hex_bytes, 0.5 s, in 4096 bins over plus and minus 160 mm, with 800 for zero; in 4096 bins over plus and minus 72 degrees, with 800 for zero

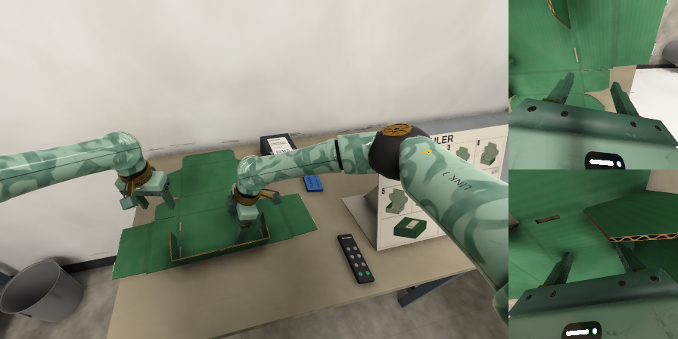R -53 552 352, -25 97 -7, 26 0 -97, 80. L -274 484 372, 4 100 8, -100 4 7, 68. Base. Camera 568, 0 68 73, 100 0 0

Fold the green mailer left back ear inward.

8008008008008008004646F18E39907FD7DD62960B800800800
